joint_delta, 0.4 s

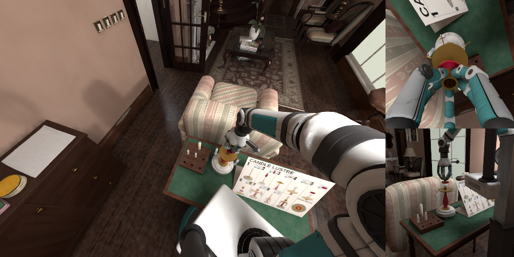R joints -44 10 124 0 45 -75, 366 294 1071, 1 0 -100, -50 87 -1, 21, tips 0 -18 146, 17 -4 147, 11 16 146, -11 15 146, -17 -7 146. Torso joints 771. Base. Camera -5 239 1704, 40 38 -83, 69 -73 0

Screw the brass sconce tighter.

R503494493506516672485t500526482i466510472m480472474r520473474l532512474 T501 B500500500
